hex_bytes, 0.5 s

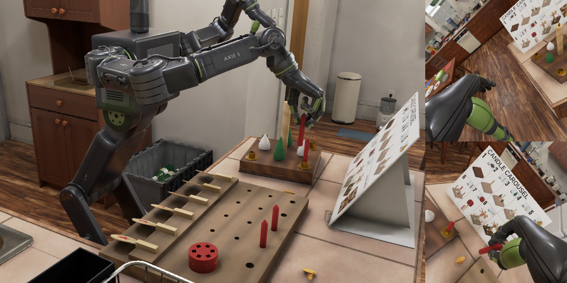R 242 340 1018, -1 100 -1, 100 1 -8, 5, tips 15 35 124, 24 53 125, 7 57 125, -11 43 56, -22 42 51. L 195 243 1585, 0 100 0, -91 0 41, 96, tips 15 12 123, 21 -106 124, 4 -106 125, -13 -107 122, -28 -104 102. Base. Camera 563, 1 37 93, 100 -3 0

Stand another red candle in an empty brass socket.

DBD9B37A88237DF800FFF8008008008008008008008008008008008008008008007FA803801800800800000800800800800800800800800800800800800800800800800800800
